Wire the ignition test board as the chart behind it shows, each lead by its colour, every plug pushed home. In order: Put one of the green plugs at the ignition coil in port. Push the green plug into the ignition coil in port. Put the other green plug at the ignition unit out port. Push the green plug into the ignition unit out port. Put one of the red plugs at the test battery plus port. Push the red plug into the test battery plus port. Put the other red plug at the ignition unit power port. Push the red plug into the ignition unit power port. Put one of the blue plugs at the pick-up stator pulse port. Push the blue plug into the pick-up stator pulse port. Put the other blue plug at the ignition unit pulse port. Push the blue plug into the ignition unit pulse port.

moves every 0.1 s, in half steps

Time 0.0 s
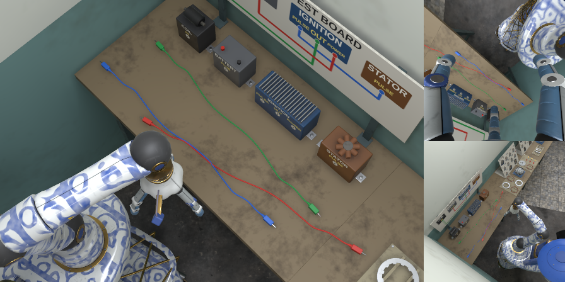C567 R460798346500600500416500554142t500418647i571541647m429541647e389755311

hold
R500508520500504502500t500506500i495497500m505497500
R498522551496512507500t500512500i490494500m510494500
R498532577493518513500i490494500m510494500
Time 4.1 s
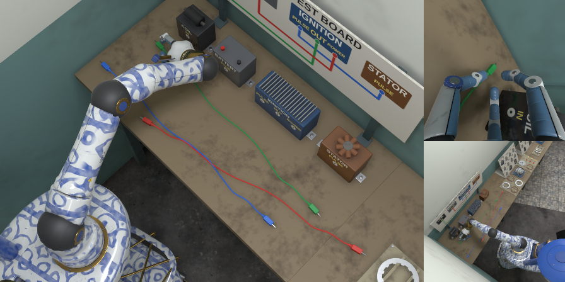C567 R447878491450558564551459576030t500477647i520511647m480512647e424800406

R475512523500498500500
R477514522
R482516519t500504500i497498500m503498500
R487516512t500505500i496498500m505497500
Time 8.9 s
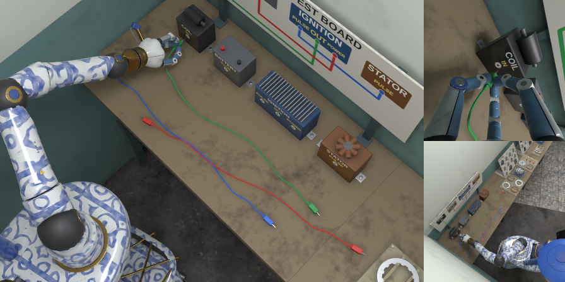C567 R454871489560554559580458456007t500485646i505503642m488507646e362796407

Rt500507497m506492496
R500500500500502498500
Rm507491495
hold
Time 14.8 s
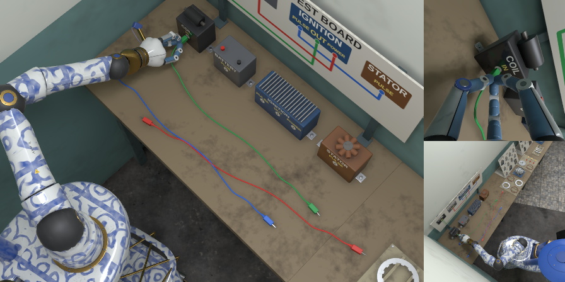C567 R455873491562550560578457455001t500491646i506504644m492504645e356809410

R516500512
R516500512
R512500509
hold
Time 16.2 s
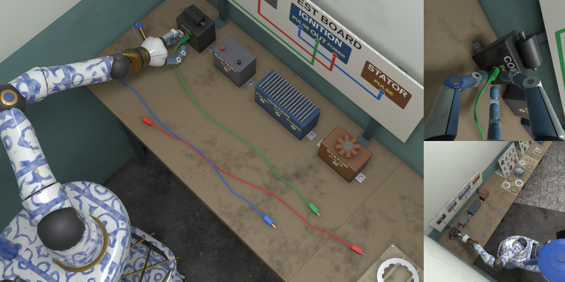C567 R456872492563549561578457454029t500476647i519511647m481511647e356809410

R478466457500504500500
R490458432500514500500t500501500
R511460417498526502500
R535466411498532502500
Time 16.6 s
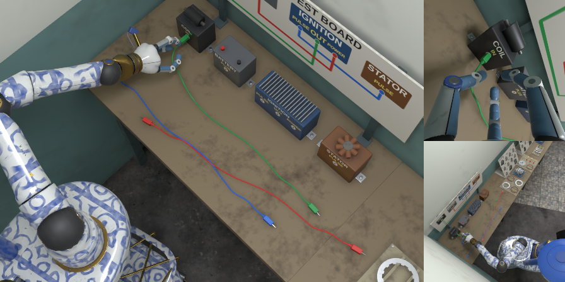C567 R455865478568549555573457447031t500476647i520512647m480512647e350800403

R550476408498534502500
R555484411498534502500
R561486413498534502500
R565490413498534502500
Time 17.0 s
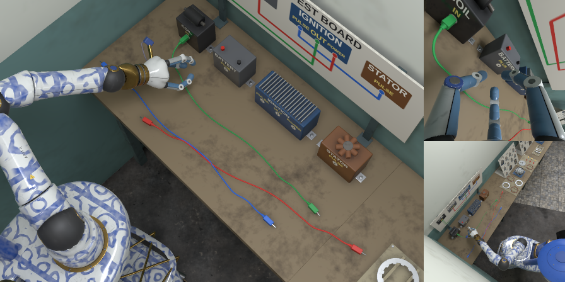C567 R467860459578551536559458432030t500477647i520512647m480512647e354792400

R567492416498534502500
R567494416500534502500
R566496418500532502500
R566498418500532502500
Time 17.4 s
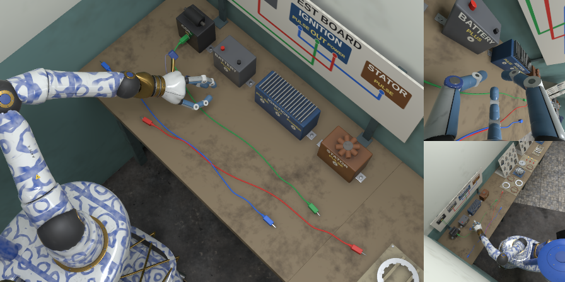C567 R481859440584552517542458420030t500477647i520512647m480512647e364787401

R568498418500532502500
R570500419500532502500
R570502421500532502500
R570504421499532504500
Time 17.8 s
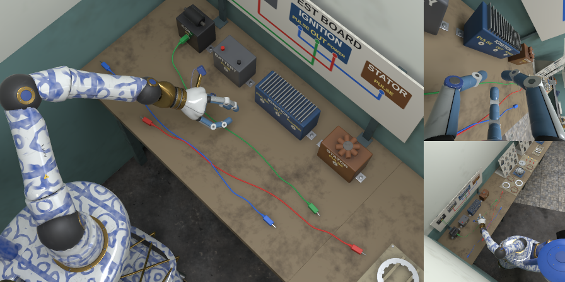C567 R497860422584553496523459412030t500477647i520512647m480512647e377783403

R570504421500532502500
R570506419500532502500
R570508421500532502500
R569510422500532502500
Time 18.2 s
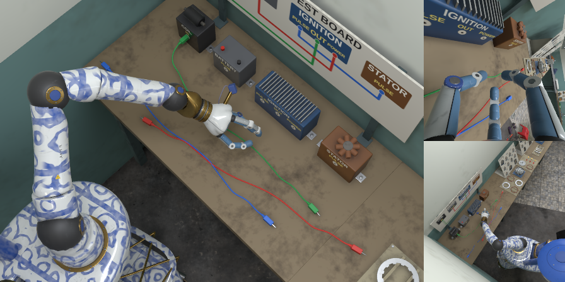C567 R512861405580555476502459409030t500477647i520512647m480512647e395783403

R571512423502532502500
R572516421502532502500
R570518421502530502500e594516481
R569524422502530502500e597520473
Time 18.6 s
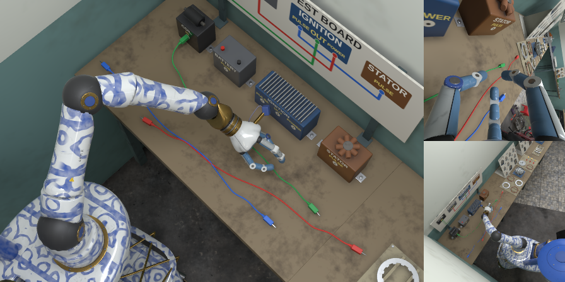C567 R525864389572556460483459411030t500477647i520512647m480512647e415786401

R569530424502530502500e598528471
R565538432500528500500e594538471
R558544438500526500500e588544471
R542546456502520500500
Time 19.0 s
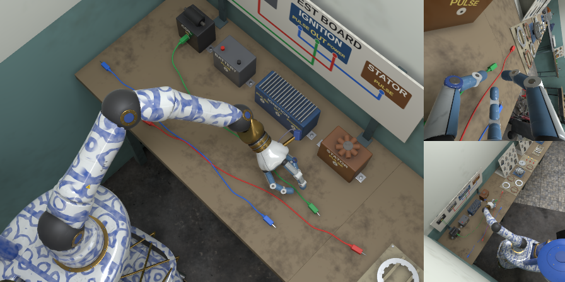C567 R541873372560557444462459417030t500477647i520512647m480512647e435794395

R527542471502514500500
R513526486e527520489
R505512495500502500500e515504489
Re506498493
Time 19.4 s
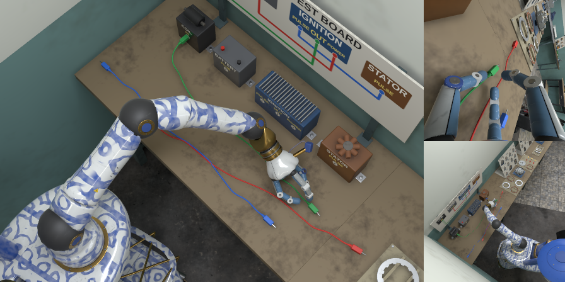C567 R545879368555558440456459420030t500477647i520512647m480512647e442799392

hold
hold
hold
R512504490500504500500
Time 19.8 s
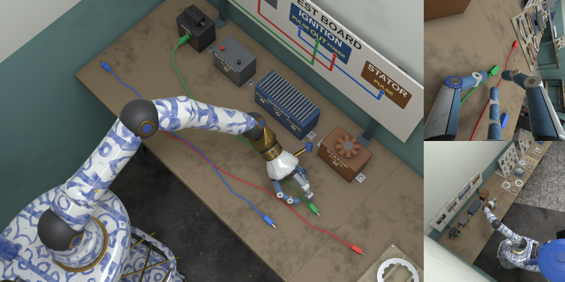C567 R545879368555558440456459420030t500477647i520512647m480512647e442799392

R522508482500510500500
R527514479500510500500
R522518482500510500500t500503500i497498500m503498500
R515516487t500506500i495497500m505497500
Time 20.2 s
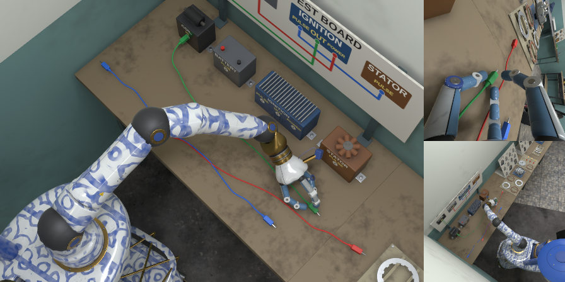C567 R549882364551558436451459424030t500477647i520511647m480512647e449804389

R510516490i495497500
R505510495t500506500i494497500m505497500
R500506498t500503499i496497498m504498498
R500504500t500509496i488493493m512493494
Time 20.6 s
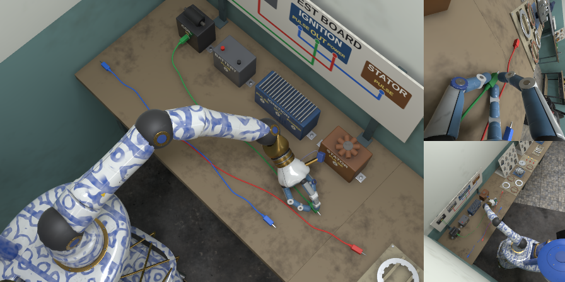C567 R551884363550558436450459424015t500485646i513507646m486509646e450807389

R500504500t500510495i487492492m513492493
R500506500t500508496i491495495m509493495
R498506500t500504499i500500501m504494498
R498498500i499499500m505492496
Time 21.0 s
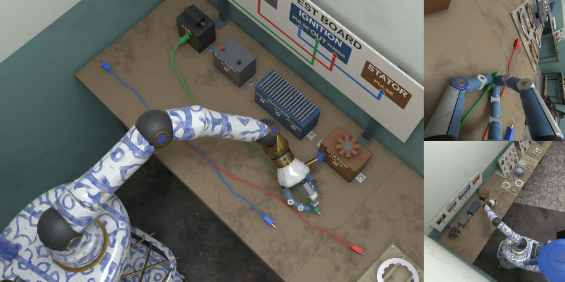C567 R551884363551558436450459424007t500487645i506504643m488510646e450807389

R500486500t500505498i498498499m507491495
R500474500i497498498
R500468498t500502499i502502502m502495499
R500472500
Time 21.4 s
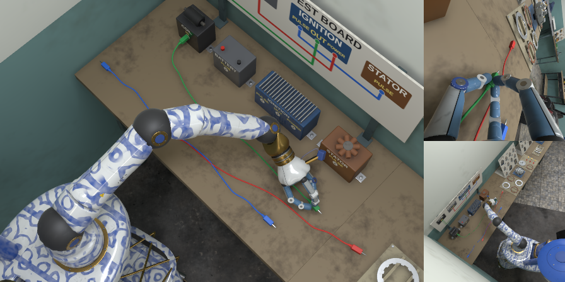C567 R551879362550558436450459424008t500486646i506503643m488509646e449804388

R500478500t500503498i502502501m502494498
R500488500t500502499i503501501m501496499
hold
hold
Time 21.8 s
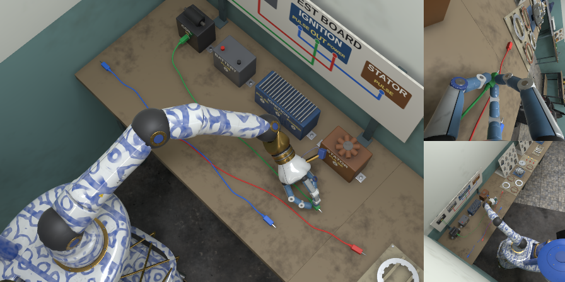C567 R551877362550558436450459424011t500485646i509505644m486508647e449802387

R492482509500488498500
R484464517500476498500
R474458525500468500500
R473462529498466500500
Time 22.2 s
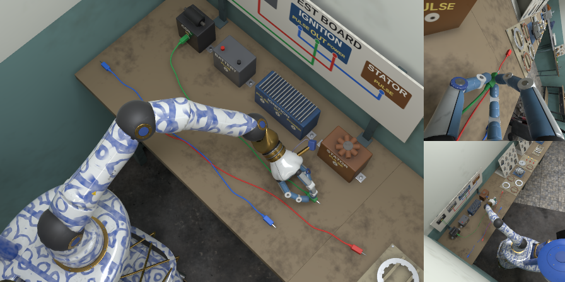C567 R548871366560557444462459417011t500485646i509505644m486508647e442793388

R471468533498464500500
R466470534500464500500
R466476536500464498500
R466482538500464498500
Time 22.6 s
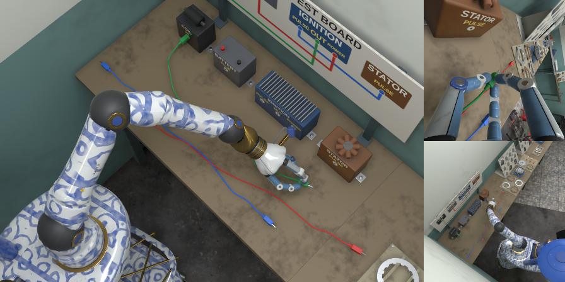C567 R542865374574556462485459410011t500485646i509505644m486508647e429783390

R465486540500464500500
R464494537500464500500
R464500535500466500500e402598618
R463494541500466500500e404626617
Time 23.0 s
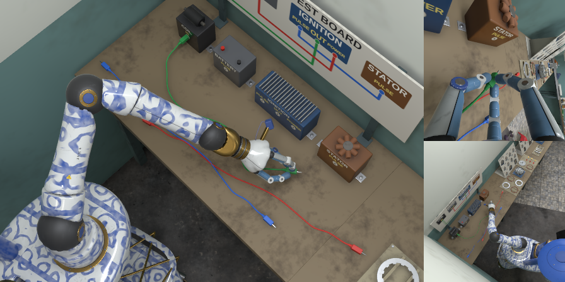C567 R534864382581557483510459409011t500485646i509505644m486508647e412790405

R465488548501462496500e427602575
R469494543501462496500t500504498i499500499m504495497e452572543
R471500543501462496500i498499499m505495497
R471504543500462498500t500505498i497499499
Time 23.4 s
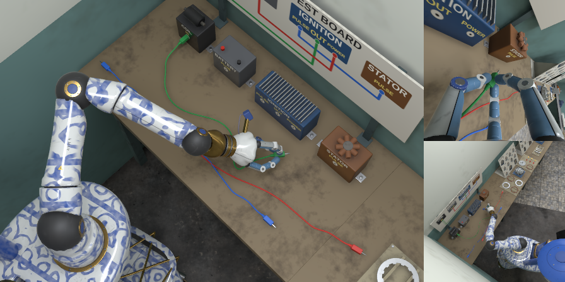C567 R525863394583555509536459416010t500485646i508505644m487508646e400807416

R473508541500462498500t500507498i495497498m507493496
R475510542500462498500t500508496i495497497m509492494
R477512542500462498500t500507497m508492495
R479516543502462498500t500505498i500500499m506492496
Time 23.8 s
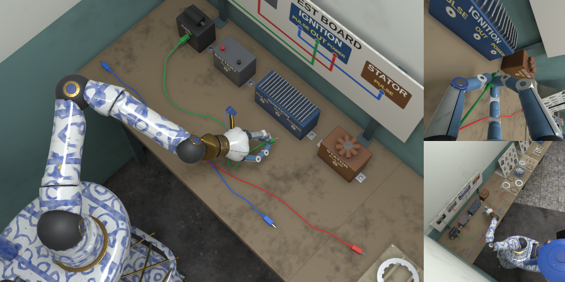C567 R520864403579554529555458428006t500486646i504502642m488508646e397813418

R483520543502464498500t500504498i501501501m505493497
R489524545502462498500i502501502m504493497
R499526545502462500500t500504498
R510526541502466500500m503494497
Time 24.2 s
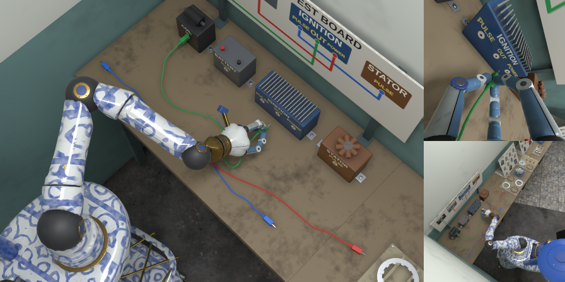C567 R517870415567553552574458447008t500485646i506503644m487508646e402817419

R519524537502474500500t500504498e548526496
R526522532500482498500i501501500e540526496
R520514521500490500500t500503499m503495498e527514496
R509506506502496500500t500504498m504494497e517504495
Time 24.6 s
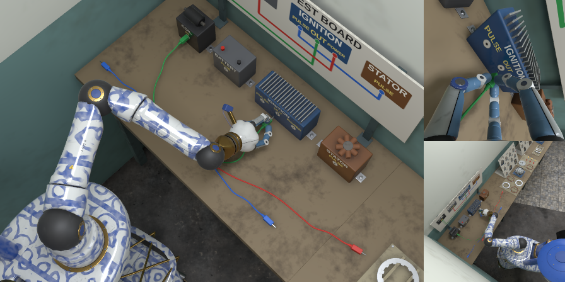C567 R520873421561553559579458456009t500485646i507504644m487507646e410821418

R502500500
Rt500503499i502501501m502497499
hold
hold
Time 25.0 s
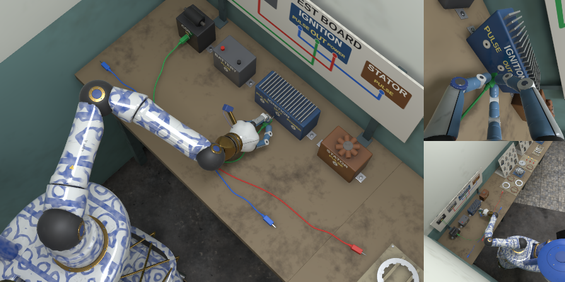C567 R520873421561552560579458456011t500485646i508505644m486507646e411821418

R507498506
R512496511
R512498509
R509502504
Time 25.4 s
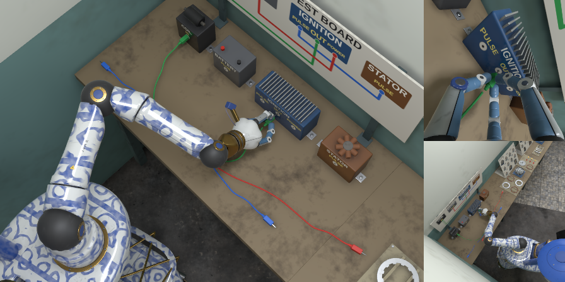C567 R522873423561552560579458456011t500485646i509505644m486507646e412821418

R510504502
R510506502
R507504504
R505500503t500504498i499499499m504497498
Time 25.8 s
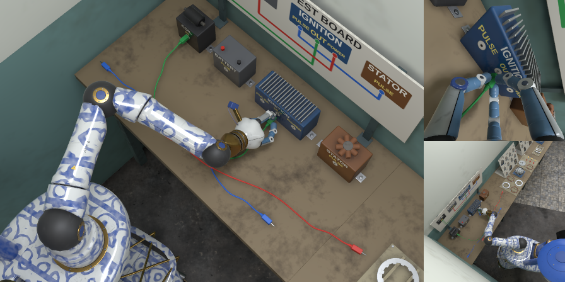C567 R524874423561552560579458456011t500485646i509505644m486507646e413822417

R505498503t500506497i496498498m507495496
R505500503t500507497i495497498m508494496
R505500505t500509496i493496496m511492494
R506498509t500510495i493496495m513491492
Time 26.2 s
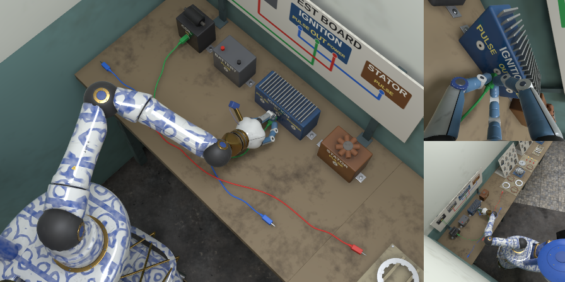C567 R525874424561552560579458456007t500486646i505503642m487508646e413822417

R508496512t500511494i493496495m514490491
R506498509t500512494i493496496m514488491
R505500507t500514493i493496495m515486490
R505504503i492495494m516486489
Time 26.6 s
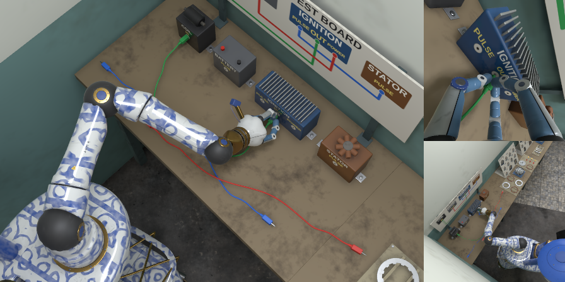C567 R526873425561552560579458456003t500487645i501501640m489508645e414821417

R505506503m515486489
R504506501i493496495m515486490
R502504500
R500502502
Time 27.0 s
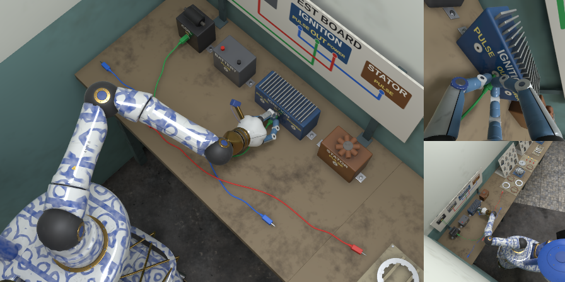C567 R526873425561552560579458456003t500486645i502501640m489508645e414821417

Rt500513493m513486490
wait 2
Rt500507497i496498498m507493496
Rt500501500i500500501m501500500
Rt500499500i501501500m499500500
Rt500498500i502501500m499500500
Rt500498500i503501500m498500500
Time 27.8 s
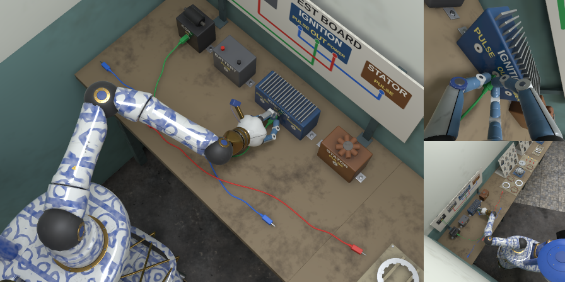C567 R526874425561552560579458456007t500484646i503501640m488509646e414821417

Rt500497500i503502501m497501500
Rt500496499i503502500m496502499
Rt500497499
Rt500498500i507504503m498501500
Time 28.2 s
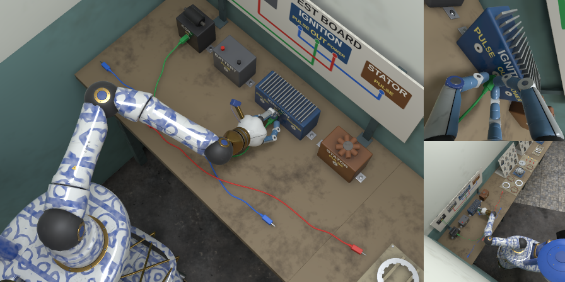C567 R526874425561552560579458456014t500481645i505503640m484511645e414821417

Rt500499501i509506505m498500501
R491498492500500498500i510506505
R476496477503500495500i507504503e482504507
R473496474504500493500t500504500i500500502m503497500e482508507
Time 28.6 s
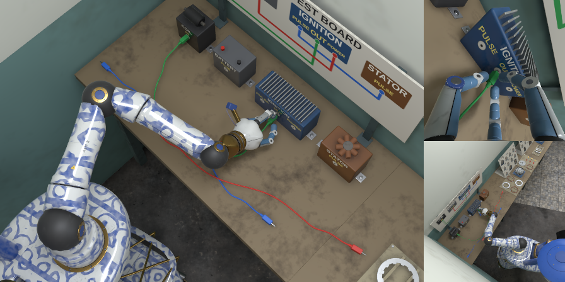C567 R522873422562550560578457455023t500480646i516509646m483511646e412822418

R484498487
Rt500504501
Rt500504500i496498500m503498500
Rt500504500i496497500m503498500
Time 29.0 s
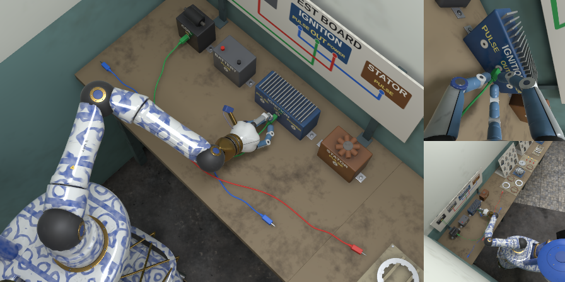C567 R521873421563549561578456455014t500485647i512507647m486508646e411822418

Rt500505500i496497500m503498501
Rt500504500i497498500m504498500
Rm504498500
Rt500504498i494497497m506497497
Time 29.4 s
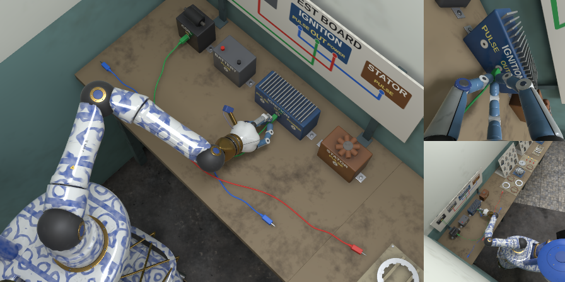C567 R521873421563549561578456455005t500490646i509505647m490506646e411822418

Rt500501500i499500500m502499500
R504500503
R509500508t500499501i502501501
R510500510
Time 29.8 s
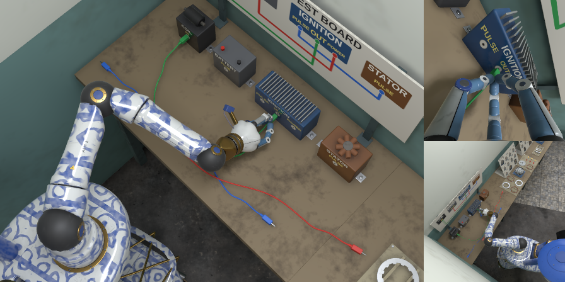C567 R522873421563549561578456455003t500490646i508505646m491505646e411822418

R512502513
R514502511502500500500
R514500511
R516500513
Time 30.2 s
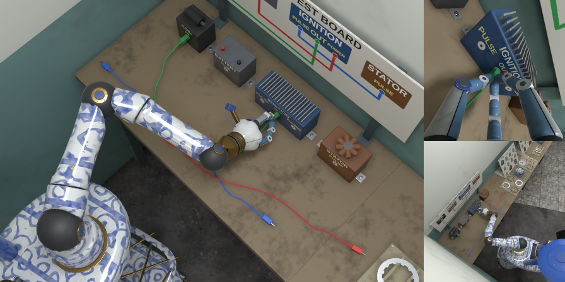C567 R523873423562549561578457455005t500490646i509505647m491505647e412822418

R512500509
R511500508
R511500508
Rt500501501m502500500
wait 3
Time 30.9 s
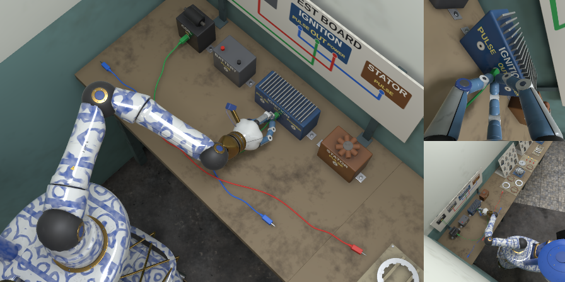C567 R523872422562549561578457455005t500489647i509505647m491505647e413822417

R507500506t500499500i502501500m499501499
R505500503t500492500i507504500m494504499
R504502503t500485500i511507500m487508499
R500502500t500483500i510506500
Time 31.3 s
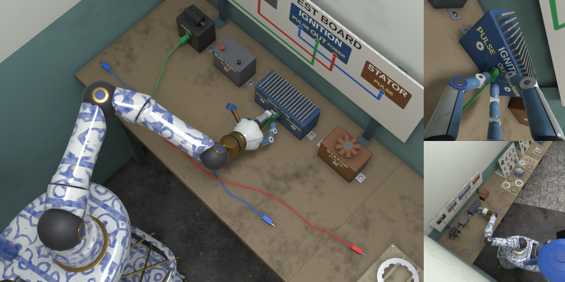C567 R524873423562549561578457455022t500480647i516509646m484510646e413822417

R496500497m493504500
R493496494t500498499
R479482483500498500500t500503500
R463468470500494500500e485482501
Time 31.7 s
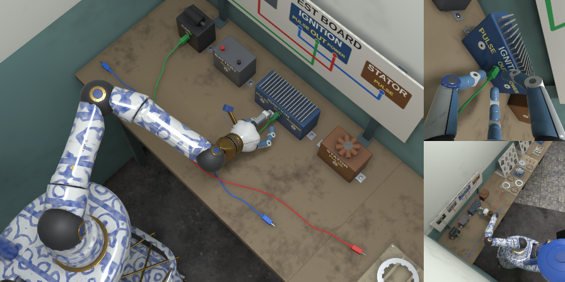C567 R521871421562549561578457455033t500474646i520512647m480512646e411820418

R452462467498482502500
R448464473498470502500t500501500
R447470479500462502500
R442474484500460502500
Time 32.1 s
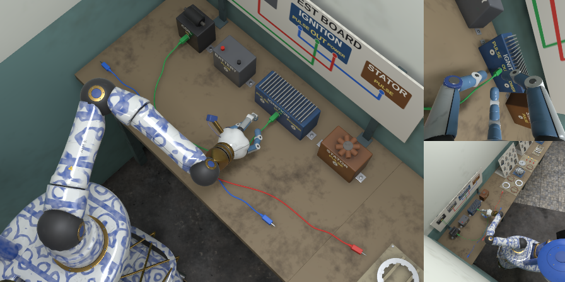C567 R510864415550550571585456471031t500476647i520512647m480512646e413815416

R439478487498460502500e526464481
R436482493497460504500e522444474
R435486497497460504500e519434467
R435490499498458502500e515436466
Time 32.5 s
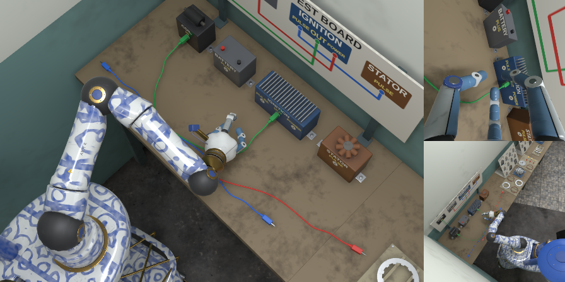C567 R496860413528551581590457496031t500476647i520512647m480512646e417805411

R433492500498458502500e514438464
R433494500497458504500e509442465
R432496504497458504500e505444464
R434500505498460502500e503448464
